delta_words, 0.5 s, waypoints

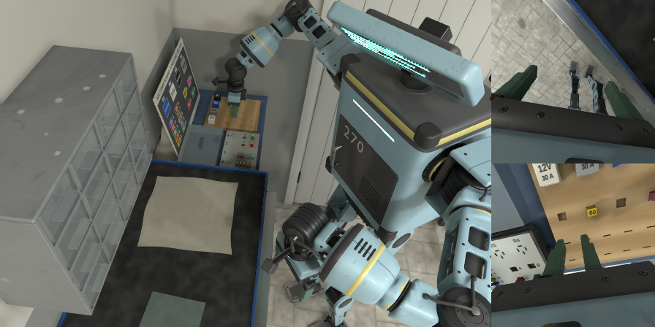R 5 1041 1268, 1 100 0, 11 0 99, 26. L 149 847 434, 0 100 0, -41 0 91, 110. Base. Camera 1098, 3 73 68, 100 -5 0

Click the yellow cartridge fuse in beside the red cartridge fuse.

R left 28 down 15 away 43 tipaway 0 B500500500
